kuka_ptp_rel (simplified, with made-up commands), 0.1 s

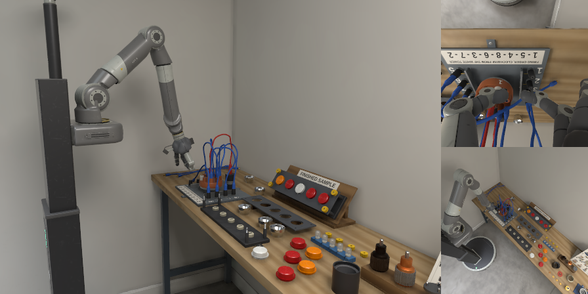R joints -9 41 0 129 33 -11 -102, 532 46 113, 31 -4 -95, 13 99 0, 21, tips 0 -23 158, 30 125 157, 0 21 160, -30 125 156. Torso joints 977. Base. Camera -228 -1531 558, 50 84 -18, 86 -51 1

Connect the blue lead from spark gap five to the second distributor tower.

PTP_REL {A1 -5.59, A2 0.67, A3 -4.58, A4 -1.98, A5 2.08, A6 5.05, A7 0.99}
GRIP(20.3)
